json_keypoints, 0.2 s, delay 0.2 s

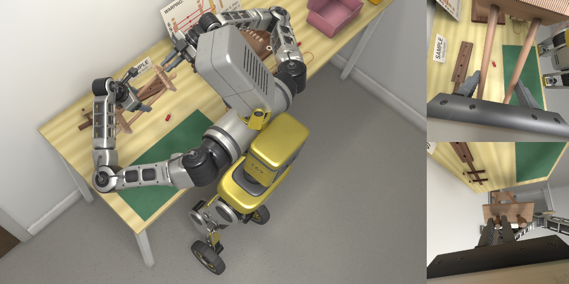R 418 -8 325, 22 79 -57, -98 17 -13, 16. L 424 110 227, -16 -55 -82, -97 26 1, 72. Base. Camera -266 623 1557, 26 -38 -89, -74 -67 6
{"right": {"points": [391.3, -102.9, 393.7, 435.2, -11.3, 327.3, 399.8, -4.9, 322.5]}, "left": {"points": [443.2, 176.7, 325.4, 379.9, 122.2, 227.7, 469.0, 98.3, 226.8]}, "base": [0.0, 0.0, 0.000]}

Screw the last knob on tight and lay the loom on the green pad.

{"right": {"points": [391.6, -103.2, 393.3, 441.3, -7.6, 334.6, 393.8, -8.6, 315.1]}, "left": {"points": [442.5, 177.0, 325.8, 383.7, 121.1, 227.8, 465.3, 99.5, 227.6]}, "base": [-0.1, -0.1, 0.000]}
